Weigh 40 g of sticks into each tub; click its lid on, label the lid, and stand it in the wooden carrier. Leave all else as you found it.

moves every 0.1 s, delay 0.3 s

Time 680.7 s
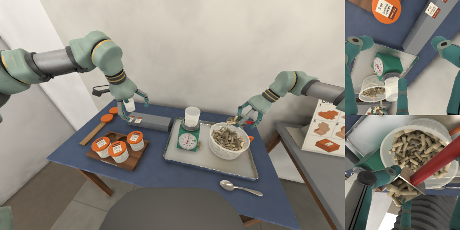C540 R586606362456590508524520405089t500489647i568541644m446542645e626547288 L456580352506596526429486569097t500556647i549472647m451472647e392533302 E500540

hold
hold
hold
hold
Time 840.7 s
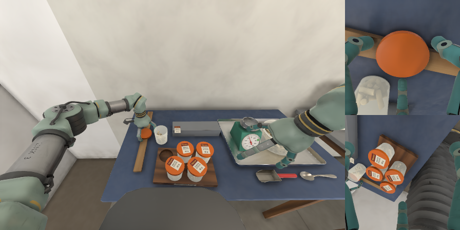C540 R572592308477595521487518403142t500417646i571541647m429541646e642553257 L455646373500600500428500570094t500555647i548473646m452472647e413569318 E500540

Lt500488498i483510497m516509497
Lt500482496i476514494m523513494
hold
L499490499
L499475499
L499455499
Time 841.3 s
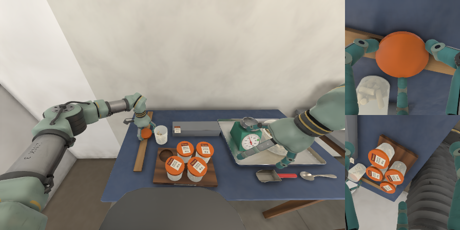C540 R572592308477595521487518403142t500417646i571541647m429541646e642553258 L455646373500600500428500570078t500546647i541476647m459476647e413569318 E500540

L500439499
L508434495500502500500
L522438490500506500500
L540454484500511500500
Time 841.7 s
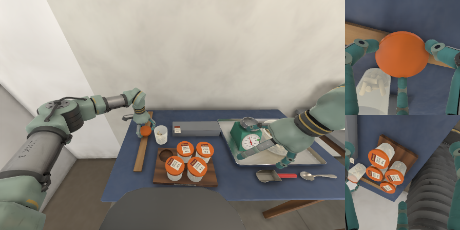C540 R572592308477595521487518403142t500417646i571541647m429541646e642553257 L455637373500600500428500570078t500546646i541476647m459476646e412565318 E500540

L555476480500516500500
L560494479499518500500
L556503480499517500500
L541504484500512499500
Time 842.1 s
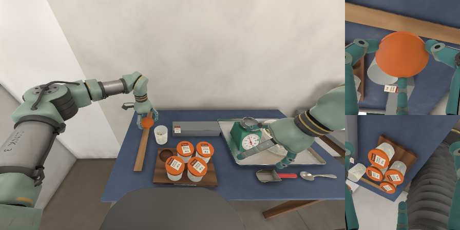C540 R572592308477595521487519403142t500417646i571541647m429541646e642553258 L462619371500600501432500573078t500546646i541476647m459476646e413552319 E500540

L523502490500507499500
hold
hold
hold
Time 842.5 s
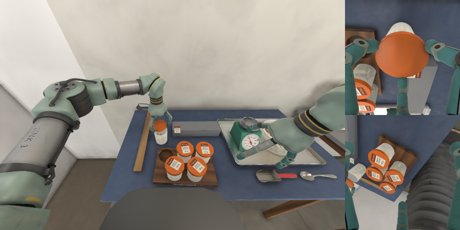C540 R572592308477595521487518403142t500417646i571541647m429541646e641553257 L481618364500600500449500586078t500546646i541476647m459476646e424551322 E500540

hold
L499509499501500500500
L498518499
L497523499501500500500
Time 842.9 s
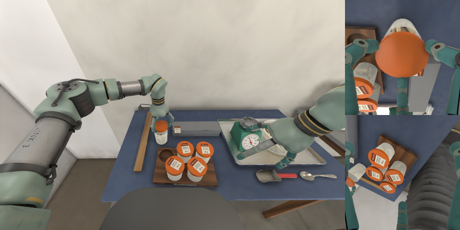C540 R572592308477595521487519403142t500417646i571541647m429541646e641553258 L483619363500600500450500586078t500546646i541476647m459476646e425552322 E500540

L497519499501500500500
L498513499i478515494
L498509498
L499508499
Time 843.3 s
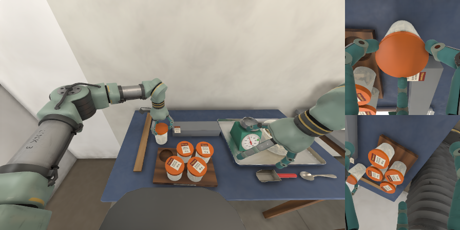C540 R572592308477595521487518403142t500417646i571541647m429541646e641553258 L482624364500600501450500586078t500546646i541476647m459476646e425555322 E500540

L499509499
L499511499
L499513499
hold
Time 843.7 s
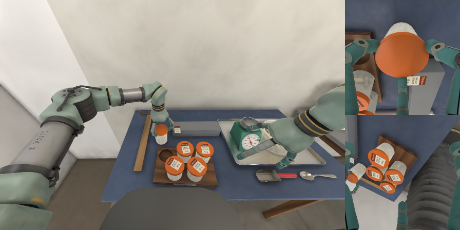C540 R572592308477595521487519403142t500417646i571541647m429541646e641553258 L482627364500600501450499587077t500546646i540477646m459477646e425557323 E500540

hold
Lt500483497i477512496
hold
Lt500480496i476513494m523513494
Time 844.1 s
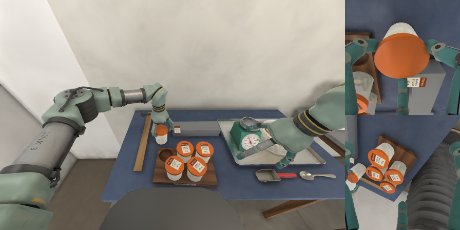C540 R572592309477595521487519403142t500417646i571541647m429541646e641553259 L482628364500600502450498587078t500546646i541477645m459477646e425558323 E500540

Li475514494
L498503498t500487498i484509497m515508497
L498498498t500497500i496502500m504502500
L498494498t500501500i501500500m499500500
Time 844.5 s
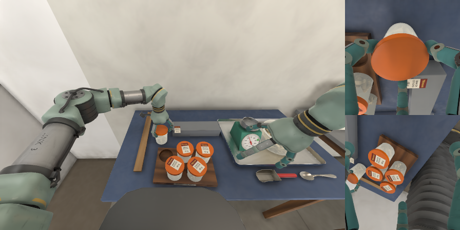C540 R572592308477595521487518403142t500417646i571541647m429541646e641553258 L482629364500600502450499587074t500545646i540478646m461478646e425559323 E500540

Lt500503500i502499500m498499500
L499491498t500504500i503499500m498499500
L499480498t500505500i504498500m496497500
L499472498t500506500i505496500m494496500
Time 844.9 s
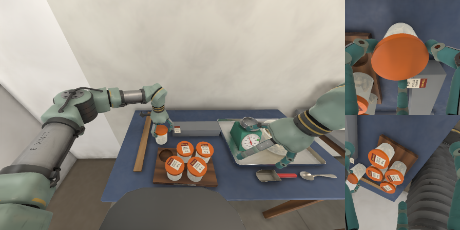C540 R572592308477595521487518403142t500417646i571541647m429541646e641553258 L482629364500600501450499587077t500546646i541477646m460477646e425558322 E500540

L499475499i504497500
hold
Lm499499500
Lm500500501
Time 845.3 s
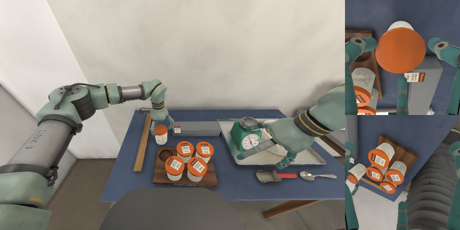C540 R572592308477595521487519403142t500417646i571541647m429541646e641553258 L482623363500600501450499587088t500552646i546474646m455474646e425555322 E500540

Lm500500501
hold
Lt500495500i495503500m505503500
Lt500478501i486508501m515509501
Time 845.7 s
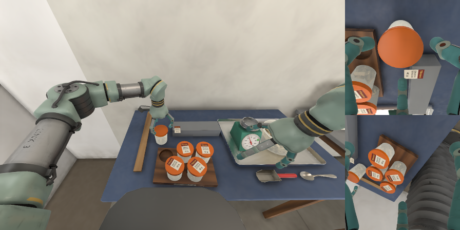C540 R572592308477595521487518403142t500417646i571541647m429541646e641553258 L482621364500600501450499587092t500554646i547473646m453473646e425553322 E500540

Lt500486504i492505504m509506503
Lt500486503i491505503m510506502
Lt500484501i490506502m511506501
Lt500480499i487507500m513507500
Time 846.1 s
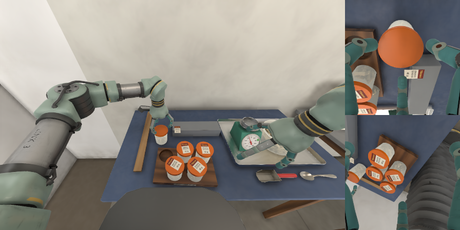C540 R572592308477595521487518403142t500417646i571541647m429541646e641553258 L482621364500600501450499587073t500542647i540477647m461477647e425553322 E500540

Lt500479497i486508499m513507499
Lt500479495i486508498m513508498
Lt500483495i486508498m513508498
Li487508497m513508497
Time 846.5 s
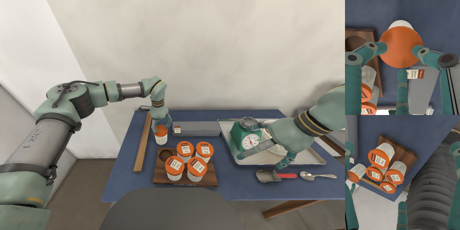C540 R572592308477595521487518403142t500417646i571541647m429541646e641553258 L482621364500600501450499587047t500526649i531482649m471483649e425553322 E500540

Li487507496m513507496
Li487507496m512507496
hold
Li493504497m507504497
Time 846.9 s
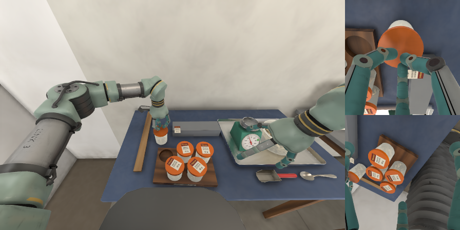C540 R572592308477595521487518403142t500417646i571541647m429541646e641553258 L482621363500600501450499587006t500503644i514492647m487493647e425553322 E500540

hold
L499503498
L498507497499500500500
L498510497
L498510498
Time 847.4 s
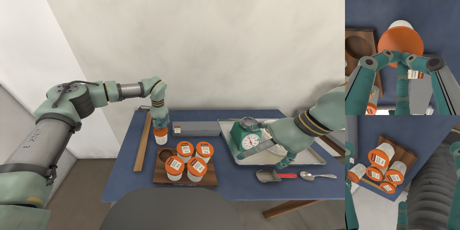C540 R572592308477595521487518403142t500417646i571541647m429541646e641553258 L482621364500600501450499587000t500504644i508496646m492496646e425553322 E500540

L498508498
L499507498
L499507498
L499508498
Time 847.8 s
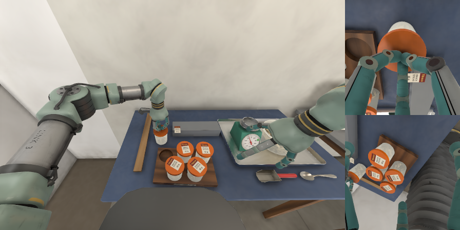C540 R572592308477595521487518403142t500417646i571541647m429541646e641553258 L482624363500600500450500587000t500504644i508496646m492496646e425555322 E500540

L498511499i493503497m507503497
L498513499i488505494m512505494
Li484506492m516506492
L498513499i483505491m517506491
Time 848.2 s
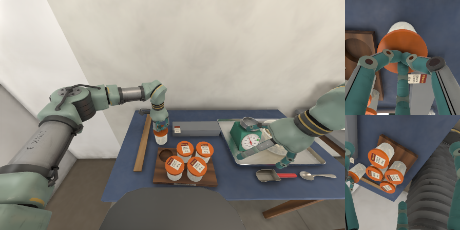C540 R572592308477595521487519403142t500417646i571541647m429541646e641553258 L482625363500600501450500587000t500505645i508496645m492496645e424556323 E500540

Li487505493m517506490
Li493503497m511505494
Li495503498m506503497
Lm505503498
L498514498i496502498m504503498
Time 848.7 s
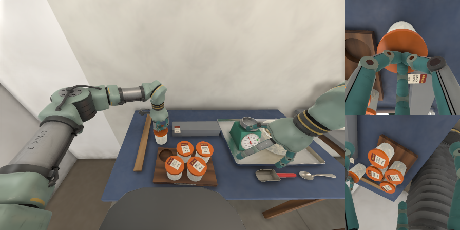C540 R572592309477595521487519403142t500417646i571541647m429541646e641553259 L482626364501600501450499587000t500505644i506496645m494496645e424556323 E500540

L498516498
L498517498
L498518498
Lt500496499m507505497
L498518498t500495499m511508495
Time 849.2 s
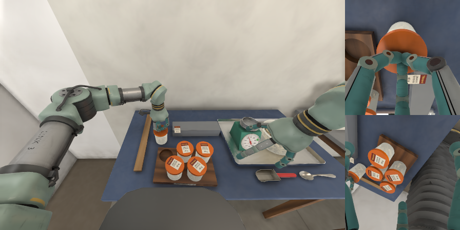C540 R572592309477595521487519403142t500417646i571541647m429541646e641553259 L482626364501600501450499586000t500505644i507496644m494496644e425557323 E500540

Lt500493498i492506497m511509495
Lt500491498i493505498m510509495
Lt500494498i495504498m511510494
L498518498t500505501i504498502m498500501
L498510498t500521502i512494502m487494502
L498499498t500524501i519489502m480489502
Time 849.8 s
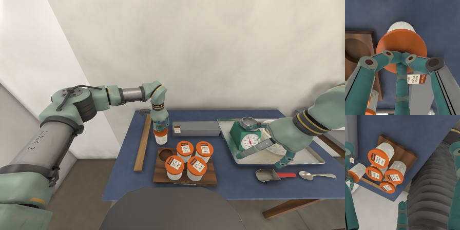C540 R572592309477595521487519403142t500417646i571541647m429541646e641553260 L482626365501600502450499586000t500504645i507495645m494495645e425557324 E500540

L497488498t500526503i522486503m476486503
L498478498t500525503i522487503m476486503
L506478496505502502500t500511501
L517484493511505504500t500501500i502499500m498499500
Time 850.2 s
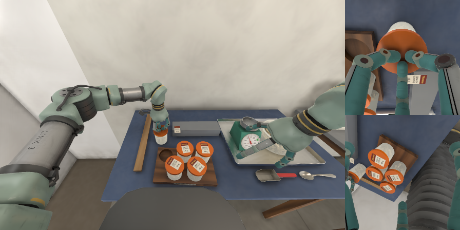C540 R572592309477595521487518403142t500417646i571541647m429541646e641553259 L482626364500600500450500587019t500519644i515491645m486491645e425556323 E500540

L530493491517509507500t500496500i497502500m504503500
L538498491522511509500t500495500i495503500m506504500
L542500492525512510500
L541502492526513510500
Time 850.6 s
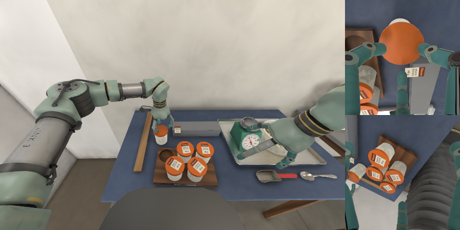C540 R572592308477595521487519403142t500417646i571541647m429541646e642553258 L485620362497600507453492588054t500534646i530482647m469481647e426552322 E500540

L537504492526513510500i499501500
L532508492524512509500
L526518493518508507500
L520529495
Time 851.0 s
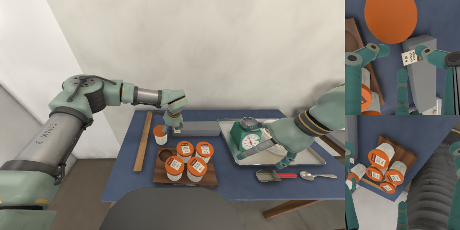C540 R572592308477595521487518403142t500417646i571541647m429541646e641553258 L498620361489593536468463587045t500530646i526484647m474485647e437548323 E500540

L512535497
L505534499
L500523499
hold
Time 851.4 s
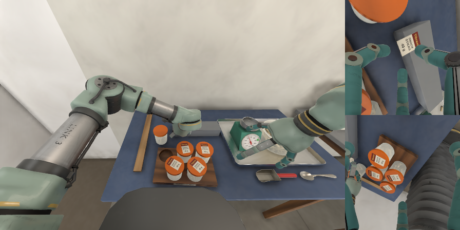C540 R572592308477595521487519403142t500417646i571541647m429541646e641553258 L507627360486583554480444580044t500530646i526485647m474485647e450549324 E500540

L499503498
hold
hold
L498501508
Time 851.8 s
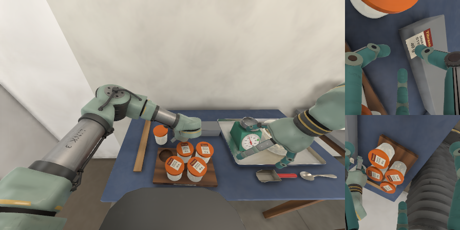C540 R572592308477595521487518403142t500417646i571541647m429541646e641553258 L508635360486583554479444580044t500530646i526485647m474485647e453556324 E500540

L496503516
L495504520
L494503517
L496502511
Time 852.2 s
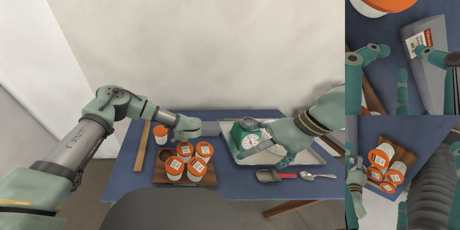C540 R572592308477595521487519403142t500417646i571541647m429541646e641553258 L508635361486583554480444580044t500530646i526485647m474485647e452556324 E500540

hold
hold
hold
Lt500496500i496502500m504502500
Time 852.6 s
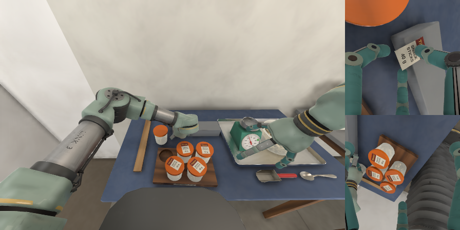C540 R572592308477595521487518403142t500417646i571541647m429541646e641553258 L507637367486583554479444580044t500530646i526485647m474485647e451558324 E500540

Li496503500m505503500
Lt500496500i496503500
Lt500496500i496503500m505503500
Lt500496500i496502500m505503500
Lt500496500i495502500m505503500
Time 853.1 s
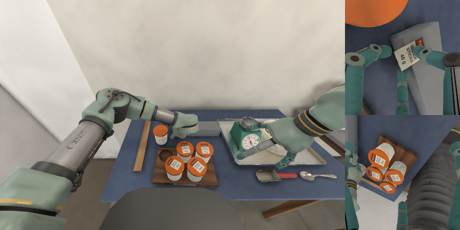C540 R572592308477595521487518403142t500417646i571541647m429541646e641553258 L507637367486583554479444580037t500527646i523487647m477487647e451559325 E500540

Lt500496500i495502500m505503500
Lt500496500i495503500m505503500
Lt500496500i496503500m505503500
Lt500496500i496503500m505503500
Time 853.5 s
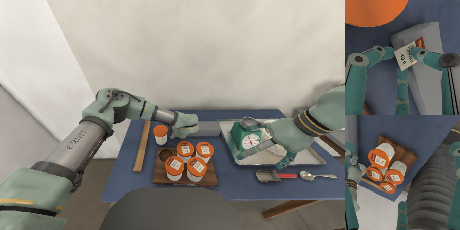C540 R572592308477595521487518403142t500417646i571541647m429541646e641553258 L507637367486583554479444580028t500523646i519489647m482489647e451559325 E500540

Lt500496501i495503500m505503500
Lt500496500i495503500m505503500
Lt500501500i495503500
Lt500494497i493504496m507504496
